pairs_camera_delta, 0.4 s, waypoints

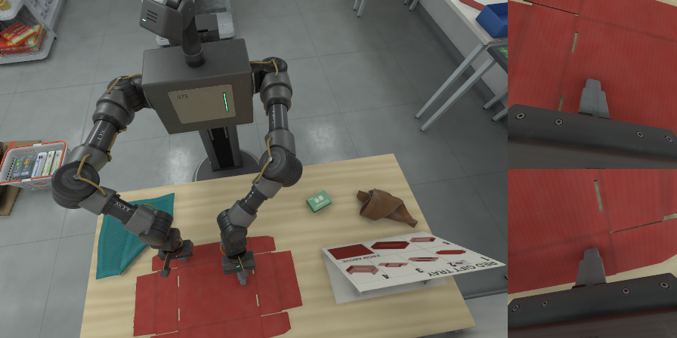R -270 346 929, 5 60 80, -99 14 -4, 0. L -40 412 887, 13 87 47, -99 16 -3, 0. Base. Camera 995, -2 -45 -89

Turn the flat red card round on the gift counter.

R: position x=-1 y=+2 z=+4 rotation rx=+0.3 ry=+0.1 rz=-0.6 | L: position x=+1 y=-3 z=+6 rotation rx=+0.2 ry=+0.0 rz=+0.0 | base forward=+0 left=+0 turn_left=+0.0
